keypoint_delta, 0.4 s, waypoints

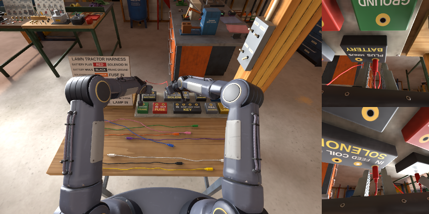R 54 622 679, -33 77 55, -87 -1 -50, 22. L -97 621 675, 9 77 63, -99 0 14, 22. Base. Head 0 49. Camera 692, 0 75 66, 100 0 0

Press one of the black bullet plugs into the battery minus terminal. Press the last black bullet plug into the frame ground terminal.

R515420441512518478518525468 L474420435500515482496525466 B500500500 E499500
